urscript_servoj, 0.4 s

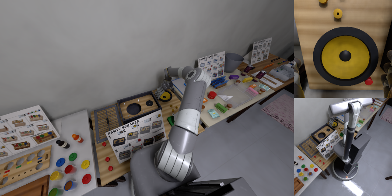R joints 47 68 38 70 -63 65 -113, 670 -303 101, 0 -2 -100, -5 100 -2, 152, tips 0 -104 169, 30 102 171, 0 102 171, -30 102 171. Torso joints 815. Base. Camera 12 132 940, 61 -21 -77, -32 -95 0
servoj([0.8202, 1.1907, 0.6596, 1.2249, -1.0910, 1.1357, -1.9645])
rq_move(0)
set_thumb([0.000, -0.104, 0.169])
set_index([0.030, 0.102, 0.171])
set_middle([0.000, 0.102, 0.171])
set_ring([-0.030, 0.102, 0.171])
set_torso([0.815])
set_base([0.000, 0.000, 0.0000])

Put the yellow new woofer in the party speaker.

servoj([0.8177, 1.2262, 0.6555, 1.2171, -1.1062, 1.1058, -1.9441])
set_thumb([0.000, -0.104, 0.168])
set_middle([0.000, 0.102, 0.172])
